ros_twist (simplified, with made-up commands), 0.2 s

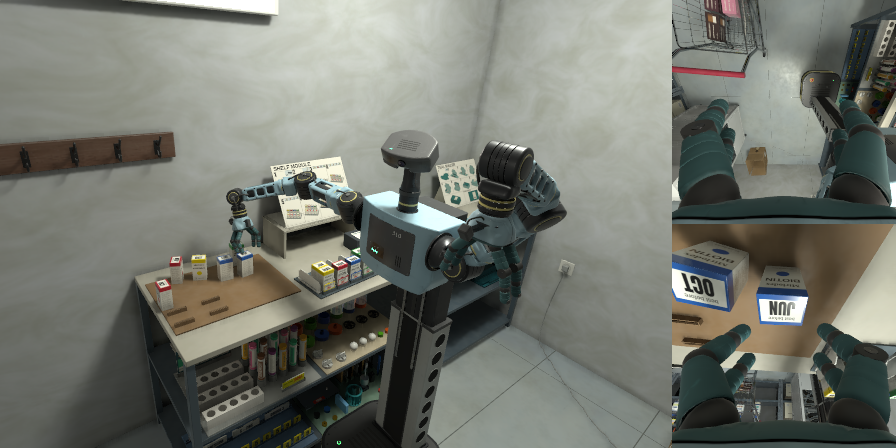R 279 -645 147, -6 31 -95, -99 -17 0, 68, tips 18 -42 131, 19 42 131, -19 42 131, -19 -42 131. L 343 437 581, 0 0 -100, 0 -100 0, 112, tips 19 66 131, 19 -66 131, -19 -66 131, -19 66 131. Base. Camera 987 781 969, -58 -70 -40, -78 62 6

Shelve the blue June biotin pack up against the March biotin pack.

right_twist: {linear: {x: 0.001, y: -0.003, z: -0.009}, angular: {x: 0.01, y: 0.00, z: -0.04}}
right_gripper: {position: 0.068}
right_thumb: {thumb_x: 0.000, thumb_y: 0.000, thumb_z: 0.000}
right_index: {index_x: 0.000, index_y: 0.000, index_z: 0.000}
right_middle: {middle_x: 0.000, middle_y: 0.000, middle_z: 0.000}
right_ring: {ring_x: 0.000, ring_y: 0.000, ring_z: 0.000}
left_twist: {linear: {x: 0.000, y: 0.000, z: 0.000}, angular: {x: 0.00, y: 0.00, z: 0.00}}
left_gripper: {position: 0.112}
left_thumb: {thumb_x: 0.000, thumb_y: 0.000, thumb_z: 0.000}
left_index: {index_x: 0.000, index_y: 0.000, index_z: 0.000}
left_middle: {middle_x: 0.000, middle_y: 0.000, middle_z: 0.000}
left_ring: {ring_x: 0.000, ring_y: 0.000, ring_z: 0.000}
cmd_vel: {linear: {x: 0.000, y: 0.000}, angular: {z: 0.00}}
